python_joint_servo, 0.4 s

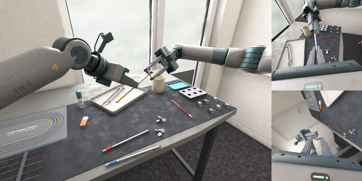R joints 64 47 -62 72 -32 85 -139, 627 -203 201, -24 95 -21, -55 -31 -78, 35. L joints 73 29 -72 109 -102 50 2, 601 -98 188, 17 -78 -60, -97 -24 3, 7. Torso joints 689. Camera 197 164 409, 74 -49 -46, -57 -82 -3
right.servo_j([1.109, 0.820, -1.074, 1.253, -0.556, 1.480, -2.434])
right.gripper.move(0.035)
left.servo_j([1.267, 0.499, -1.263, 1.910, -1.773, 0.880, 0.034])
left.gripper.move(0.007)
torso.move(0.689)

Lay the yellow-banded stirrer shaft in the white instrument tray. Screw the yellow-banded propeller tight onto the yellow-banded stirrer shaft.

right.servo_j([1.237, 0.848, -1.323, 1.241, -0.402, 1.439, -1.462])
right.gripper.move(0.029)
left.servo_j([1.268, 0.499, -1.262, 1.910, -1.772, 0.880, 0.033])
left.gripper.move(0.000)
